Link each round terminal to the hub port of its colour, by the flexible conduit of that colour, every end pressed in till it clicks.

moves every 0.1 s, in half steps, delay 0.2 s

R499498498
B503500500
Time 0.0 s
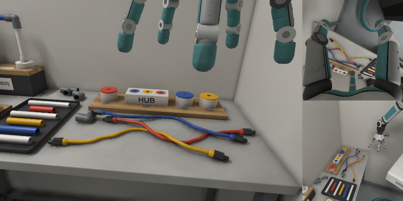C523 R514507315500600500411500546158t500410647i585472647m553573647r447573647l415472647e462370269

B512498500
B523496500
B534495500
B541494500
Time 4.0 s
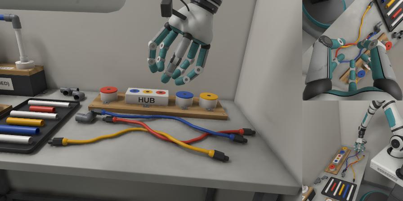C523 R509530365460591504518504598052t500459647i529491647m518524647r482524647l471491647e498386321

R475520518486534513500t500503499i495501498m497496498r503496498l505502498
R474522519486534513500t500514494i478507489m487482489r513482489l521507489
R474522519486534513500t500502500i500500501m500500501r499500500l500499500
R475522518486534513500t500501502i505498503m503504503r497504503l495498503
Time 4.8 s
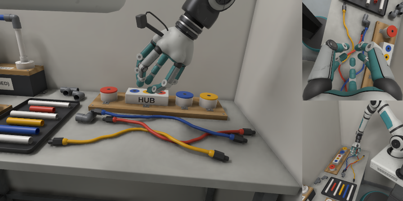C523 R497540374446584508559531574033t500473646i522493646m513518646r487519646l478493646e502396331

R475522518482532513500t500501500
R475522518483532515500
R474522519483532515500
R475522518482532513500
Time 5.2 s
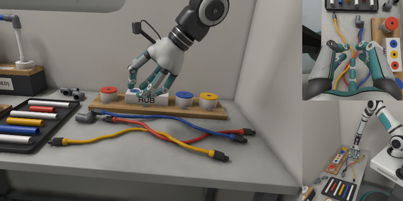C523 R492545378441580510571546553036t500474646i525492647m515521646r485521647l475492647e503402336

R475522518482532513500
R475522516480530514500
R474522519480530514500
R474522519480530514500
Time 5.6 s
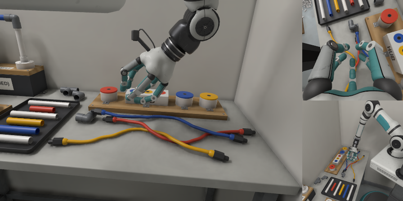C523 R486550382436575514576560527036t500474646i525492647m515521646r485521647l475492647e504408340

R475522518480530514500
R475522518480528514500
R476520516484526512500
R482516513485522511500
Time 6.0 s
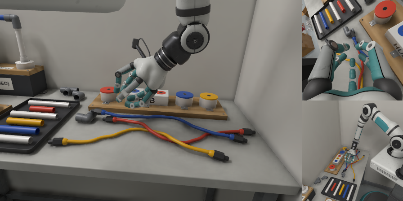C523 R480555387432571517572569501036t500474646i525492647m515521646r485521647l475492647e504414345

R488508508490516507500
R491506504494510505500
hold
hold
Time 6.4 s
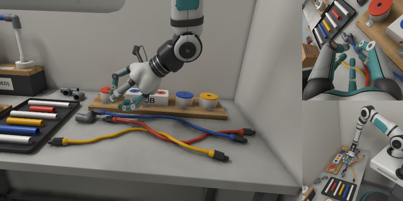C523 R477558390430568520566573483036t500474646i525492647m515521646r485521647l475492647e503419348

R499498498500500500500
hold
hold
hold
hold
